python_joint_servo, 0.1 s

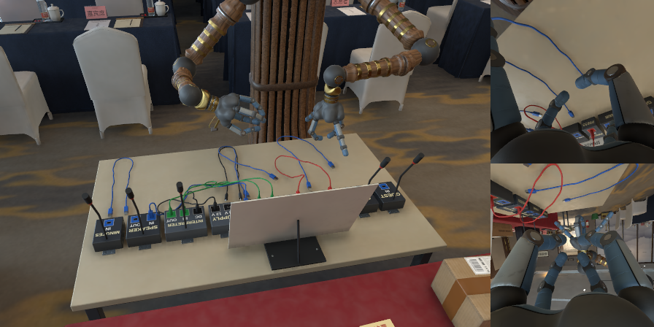R joints 96 42 -89 107 107 -86 -113, 530 -292 224, 10 90 -42, -59 40 70, 38, tips 0 -29 179, 28 0 178, 0 29 179, -29 0 179. L joints 30 67 -104 112 63 -87 8, 523 0 101, 1 0 -100, -20 98 0, 24, tips 0 21 163, 146 0 158, 0 -22 163, -146 0 157. Torso joints 384. Base. Camera 1772 -589 965, -79 15 -60, 19 98 0
right.servo_j([1.680, 0.737, -1.546, 1.861, 1.863, -1.506, -1.968])
right.gripper.move(0.038)
right.move_thumb(0.000, -0.029, 0.179)
right.move_index(0.028, 0.000, 0.178)
right.move_middle(0.000, 0.029, 0.179)
right.move_ring(-0.029, 0.000, 0.179)
left.servo_j([0.525, 1.164, -1.814, 1.962, 1.095, -1.513, 0.135])
left.gripper.move(0.024)
left.move_thumb(0.000, 0.021, 0.163)
left.move_index(0.146, 0.000, 0.158)
left.move_middle(0.000, -0.022, 0.163)
left.move_ring(-0.146, 0.000, 0.157)
torso.move(0.384)
base.move(0.000, 0.000, 0.000)

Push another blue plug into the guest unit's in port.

right.servo_j([1.680, 0.738, -1.546, 1.862, 1.864, -1.506, -1.967])
right.move_index(0.029, 0.000, 0.178)
right.move_ring(-0.028, 0.000, 0.179)
left.servo_j([0.498, 1.207, -1.775, 1.881, 1.156, -1.494, -0.051])
left.move_thumb(0.000, 0.022, 0.163)
